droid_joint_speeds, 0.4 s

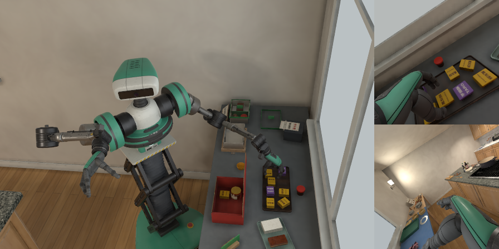R joints 5 115 27 118 54 -77 151, 494 -401 627, 95 3 -31, 5 -100 4, 96, tips 15 -12 123, 21 106 124, 4 106 125, -13 107 122, -28 104 102. L joints 13 42 0 89 26 -74 48, 504 464 79, 2 -20 -98, -71 -70 12, 54, tips 15 -12 125, 24 -81 125, 6 -81 126, -10 -40 66, -22 -39 60. Torso joints 371. Base. Camera 1446 -565 1607, -67 38 -64, 56 82 -10

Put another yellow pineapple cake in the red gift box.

[0.00, 0.00, 0.00, 0.00, 0.00, 0.00, 0.00, 0.00, 0.000, 0.000, 0.000, 0.000, 0.000, 0.000, 0.000, 0.000, 0.000, 0.000, 0.000, 0.000, 0.000, 0.000, 0.000, -0.03, -0.09, -0.06, -0.17, -0.09, 0.20, 0.01, 0.52, 0.000, -0.016, 0.000, 0.000, 0.014, 0.000, 0.000, 0.015, 0.000, 0.000, 0.000, 0.000, 0.000, 0.000, 0.000, 0.000, 0.000, 0.000, 0.000]
